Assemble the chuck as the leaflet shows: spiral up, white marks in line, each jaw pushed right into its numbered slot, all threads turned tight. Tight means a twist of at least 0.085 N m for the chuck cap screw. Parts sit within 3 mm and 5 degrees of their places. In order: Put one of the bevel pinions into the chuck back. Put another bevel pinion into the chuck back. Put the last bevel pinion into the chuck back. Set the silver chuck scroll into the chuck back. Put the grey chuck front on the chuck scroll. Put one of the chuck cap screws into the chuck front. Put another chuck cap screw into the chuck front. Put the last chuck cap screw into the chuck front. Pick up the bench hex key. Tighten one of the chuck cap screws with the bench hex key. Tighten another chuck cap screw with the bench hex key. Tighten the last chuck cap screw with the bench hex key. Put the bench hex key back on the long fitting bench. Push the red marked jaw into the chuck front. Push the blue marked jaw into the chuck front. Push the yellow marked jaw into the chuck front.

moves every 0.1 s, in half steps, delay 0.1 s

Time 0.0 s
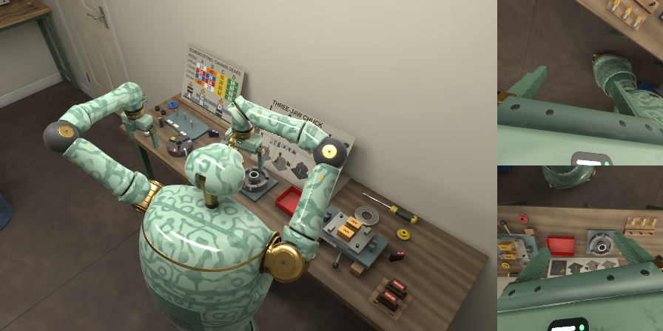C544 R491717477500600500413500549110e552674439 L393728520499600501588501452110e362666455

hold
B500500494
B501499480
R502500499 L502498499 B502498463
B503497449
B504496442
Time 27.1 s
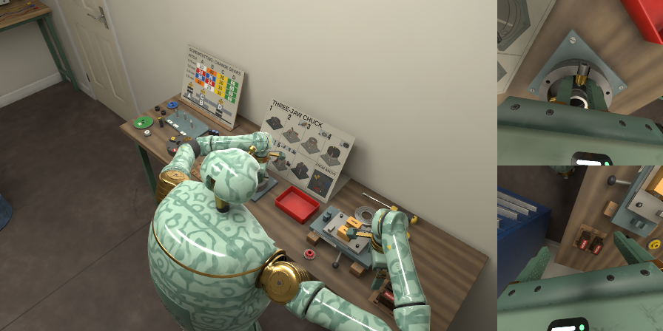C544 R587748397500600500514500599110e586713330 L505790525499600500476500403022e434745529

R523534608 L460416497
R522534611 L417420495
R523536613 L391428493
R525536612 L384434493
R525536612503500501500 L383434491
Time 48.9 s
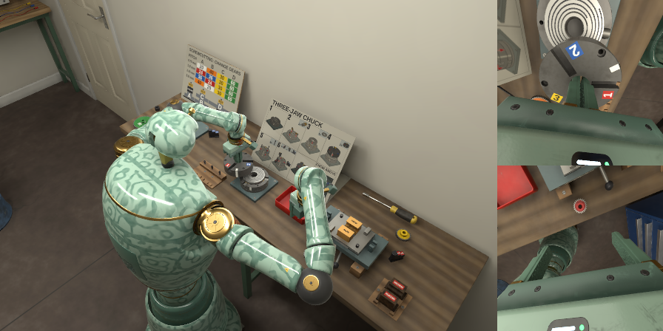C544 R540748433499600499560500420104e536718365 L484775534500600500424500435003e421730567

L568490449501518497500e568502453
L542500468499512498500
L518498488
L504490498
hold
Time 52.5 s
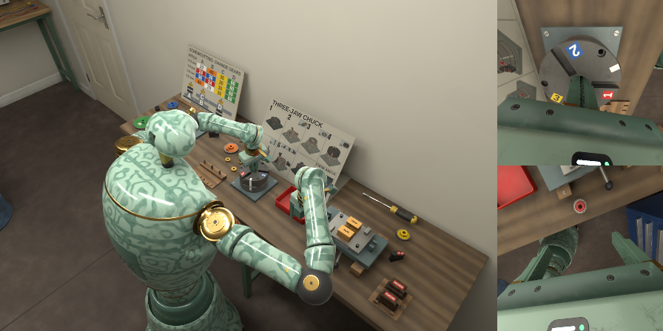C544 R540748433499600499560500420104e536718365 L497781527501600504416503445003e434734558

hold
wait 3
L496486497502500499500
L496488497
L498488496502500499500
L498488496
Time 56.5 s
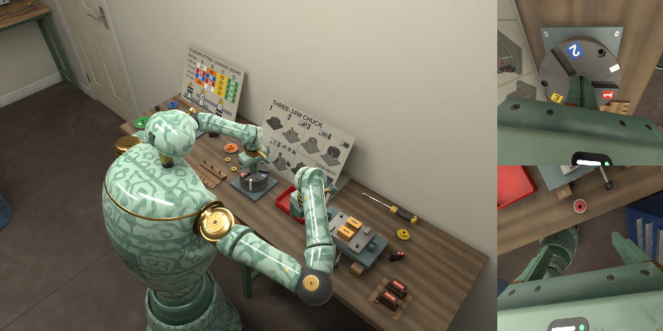C544 R540748433499600499560500420104e536718365 L497781527501600505416504445003e434735558

hold
hold
hold
L501498502
L504486503501500502500
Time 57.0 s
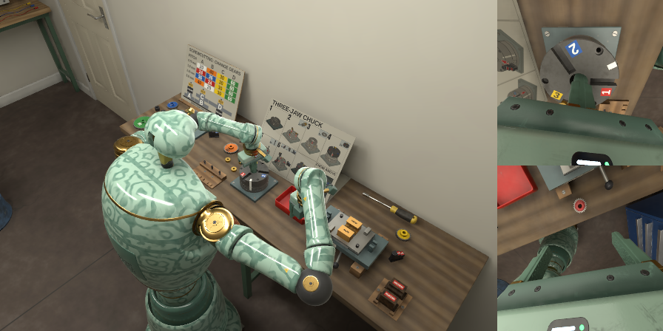C544 R540748433499600500560500420104e536718365 L497780527502600505416504445000e434734559

L502470504
L494448506
L471448514500504500500
L427478533498510501500e436494542
L393508550496514502524e400522555
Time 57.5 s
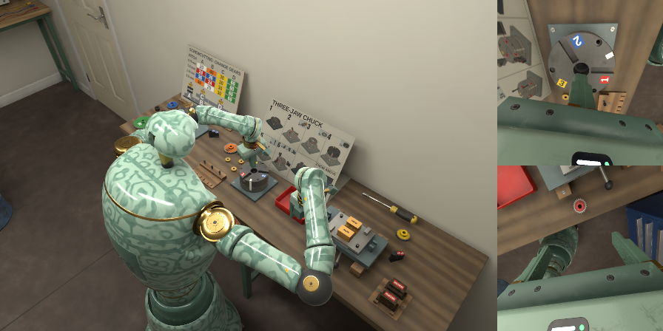C544 R540748433499600500560500420104e536718365 L495771529501600506416504446000e432726561

L380522557496518502500e383530553
L381522554496518502500e375528543
L382522551496516502500e370526530
L381522554496516502500e365522517
L380524555496518502500e361520504
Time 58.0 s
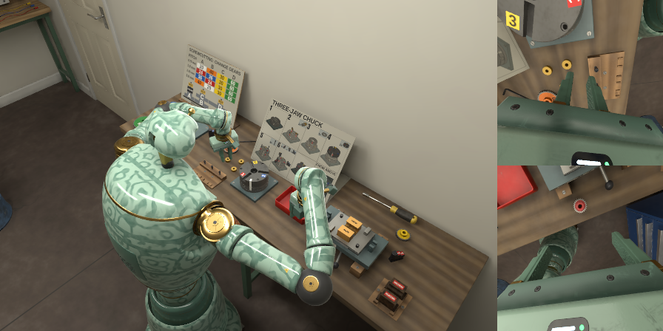C544 R540748433499600500560500420104e536718365 L462775544502600502408503461024e393735574

L392526548497516504500e373518492
L423530533499510503500
L456528520499506503500
L482516508
L495504503
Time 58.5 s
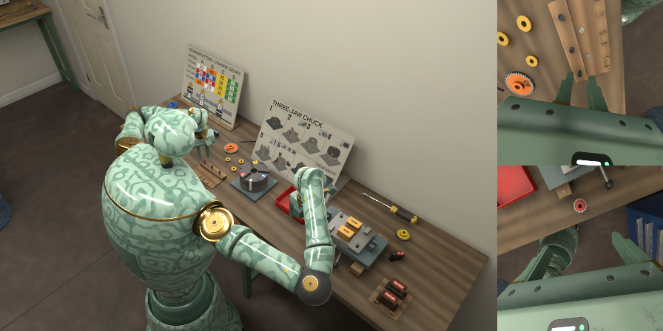C544 R540748433499600500560500420104e536718365 L441782554501600500404501471024e372738572

hold
hold
L502514504
L504530507
L502534504
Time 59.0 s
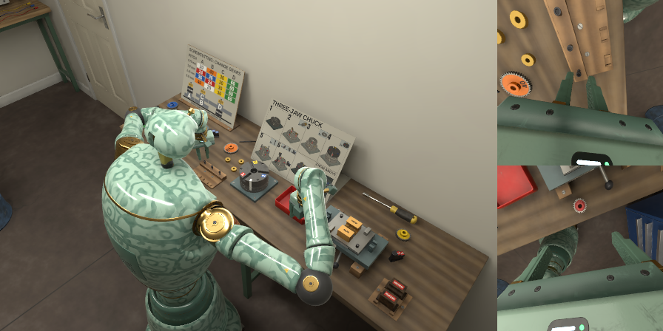C544 R540748433499600500560500420104e536718365 L441785555500600500404500471024e372739572

L500528500
L500516500
L500506500
hold
hold
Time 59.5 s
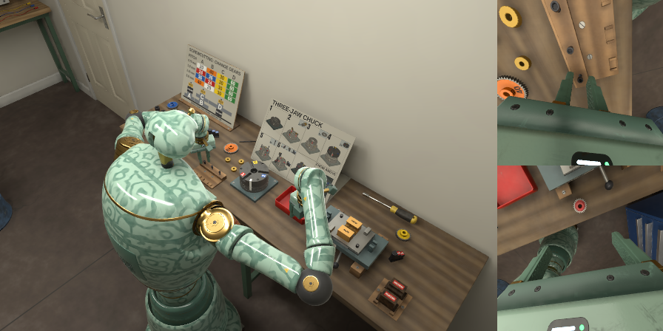C544 R540748433499600500560500420104e536718365 L441790555500600500404500471024e371743571

L500498500500502500476
hold
hold
hold
L497500499
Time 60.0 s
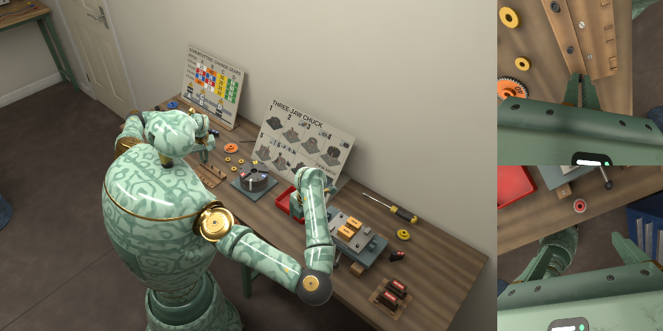C544 R540748433499600500560500420104e536718365 L441790555500600500404500472008e371743571

hold
hold
hold
L500468500
L503434496
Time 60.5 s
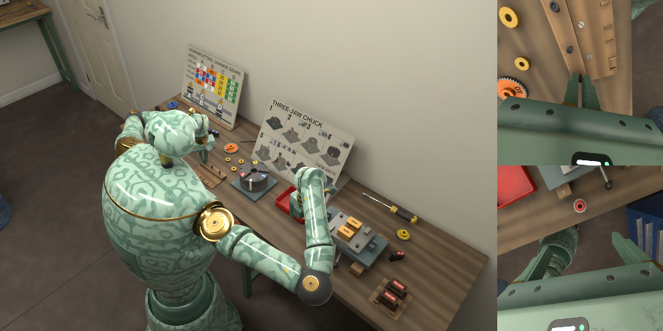C544 R540748433499600499560500420104e536718365 L441787555500600500404500472008e371741571

L522416481
L545416466
L572434449
L590458435
L597470428e630478492
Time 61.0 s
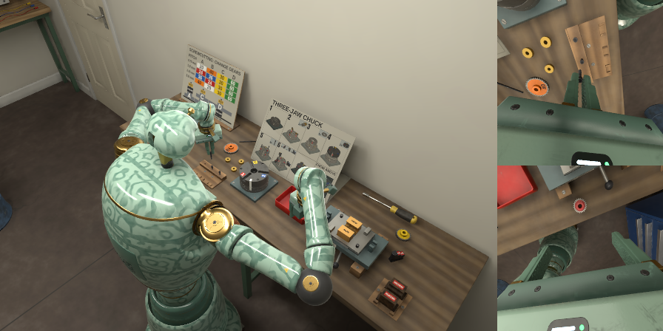C544 R540748433499600499560500420104e536718365 L453770546500600500404500472008e386731575

L598472425e626480481
L596472426e622476469
L599472427e617474459
L599474427e611474448
L599474427e603476439
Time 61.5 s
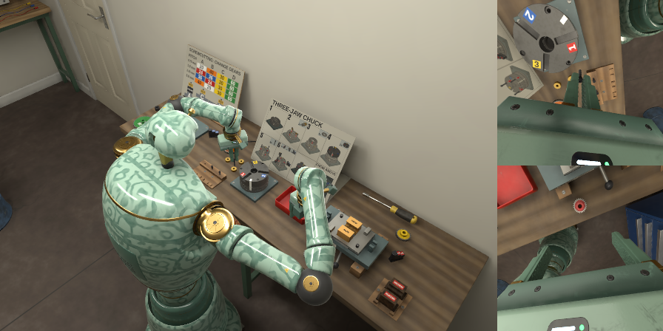C544 R540748433499600499560500420104e536718365 L481762527499600500404499472008e420723568

L597484428e596488434
L590498435e585502430
L558526457
L524544482
L505534497
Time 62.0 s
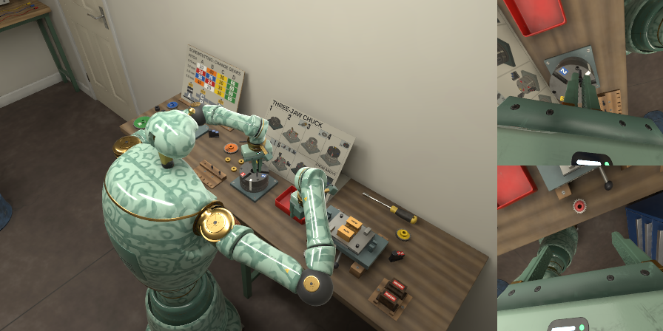C544 R540748433499600500560500420104e536718365 L502763511499600500404500472008e443721551

L500512500499498498500
L500500500
hold
hold
hold
hold
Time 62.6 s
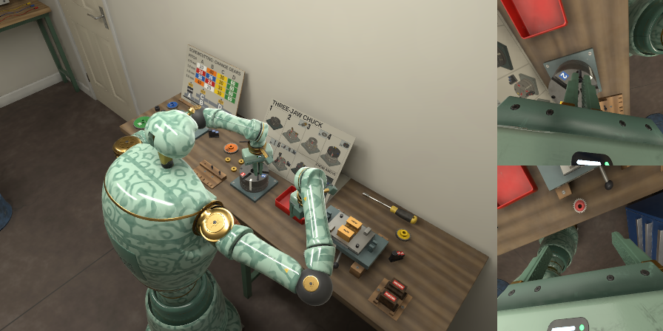C544 R540748433499600500560500420104e536718365 L502766511500600500404500471008e444724551

L498500501
hold
hold
hold
L499504507503500501500
L499510514504500503500
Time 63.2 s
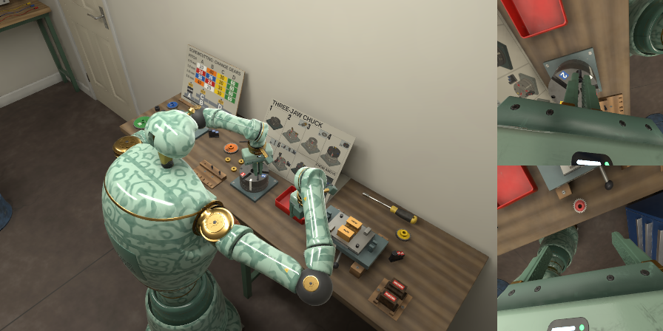C544 R540748433499600500560500420104e536718365 L502766512500600501404500471008e443725551

L497514511
L497516504
L500518500
L499518498
L499512498
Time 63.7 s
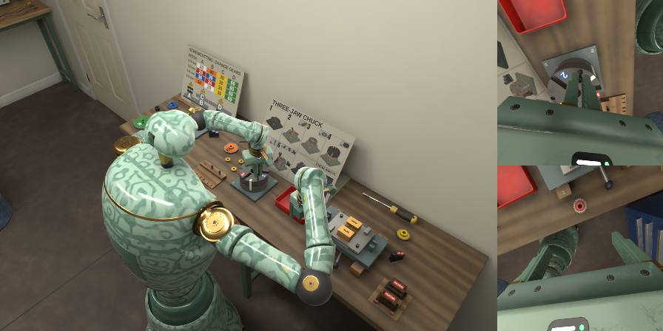C544 R540748433499600500560500420104e536718365 L502770514499600501404500471008e443727552

hold
hold
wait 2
L500512500
L500524500
L498524501
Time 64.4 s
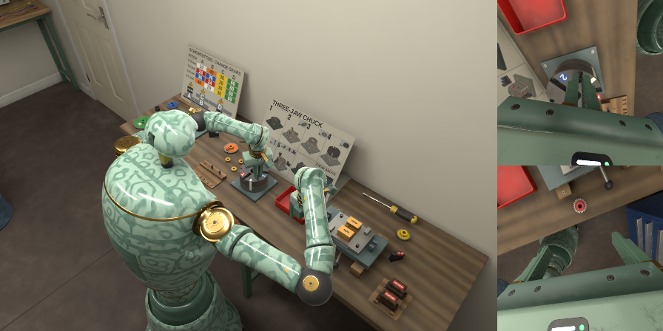C544 R540748433499600500560500420104e536718365 L502773513499600501404500471008e443729551

L498516501
L500508500
L500504500
hold
L497500499
